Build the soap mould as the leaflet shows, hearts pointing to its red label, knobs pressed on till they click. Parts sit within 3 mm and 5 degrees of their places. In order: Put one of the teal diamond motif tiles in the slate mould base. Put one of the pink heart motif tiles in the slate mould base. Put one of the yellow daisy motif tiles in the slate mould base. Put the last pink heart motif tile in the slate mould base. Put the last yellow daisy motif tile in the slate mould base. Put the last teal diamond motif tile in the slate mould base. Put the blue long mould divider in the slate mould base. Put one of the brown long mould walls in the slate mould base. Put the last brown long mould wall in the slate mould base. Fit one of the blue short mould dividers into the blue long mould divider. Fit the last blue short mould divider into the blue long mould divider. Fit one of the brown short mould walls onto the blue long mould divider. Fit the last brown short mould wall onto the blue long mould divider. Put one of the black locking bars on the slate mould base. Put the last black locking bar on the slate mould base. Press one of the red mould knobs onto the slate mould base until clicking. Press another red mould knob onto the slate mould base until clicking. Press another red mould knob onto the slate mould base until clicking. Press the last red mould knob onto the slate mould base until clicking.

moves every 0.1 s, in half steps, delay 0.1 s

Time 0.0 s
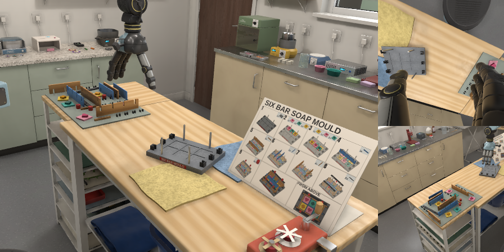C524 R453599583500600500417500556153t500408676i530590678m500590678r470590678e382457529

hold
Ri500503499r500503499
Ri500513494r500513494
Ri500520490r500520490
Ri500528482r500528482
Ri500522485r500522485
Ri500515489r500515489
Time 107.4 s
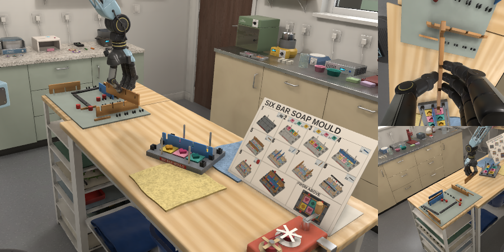C524 R436624629505600505567494574003t500484675i530510678m500510678r470510678e372469581

R580498396500494500500
R582498395500494500500
R582500395499494498500
R580500396499494498500
R578500397500494500500
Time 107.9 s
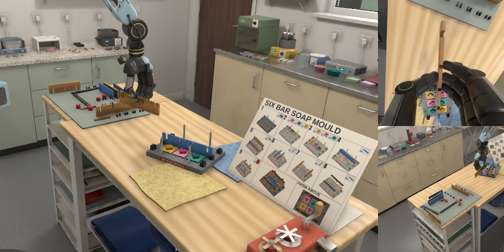C524 R458624602505600505562493578003t500484675i530510678m500510678r470510678e386468566

R580500396500492500500
R580500396499492498500
R580500396499494498500e543516447
R578500397501494497500e542520445
R578502397501494497500i500494498m500488495e544524444
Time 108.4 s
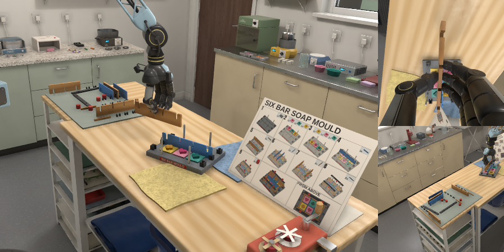C524 R479624575505600505557493582003t500484675i530510678m500510678r470510678e398472551

R577506399499494498500e545528446
R567512413e543530453
R554518430e538530463
R535522454e528526478
R519520474e519518489
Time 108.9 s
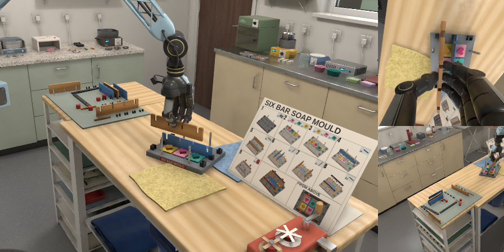C524 R497627552506600506554492584003t500484675i530510678m500510678r470510678e409479538

R506514492e509510497
Re502502499
hold
R500498500502498499500
hold
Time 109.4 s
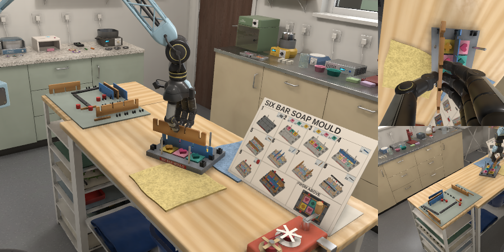C524 R498630550506600505554492584003t500484675i530510678m500510678r470510678e412482536

R500498500500500500500
hold
hold
R496516501499500498500
R495532504499500496500
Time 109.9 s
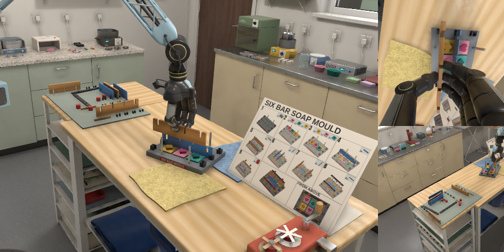C524 R499630550506600506554492584003t500484675i530510678m500510678r470510678e412481536

R495544504496500495500
R499546503495500493500
R498544501m500487494r500494498
R499534498
R499528498499500498500
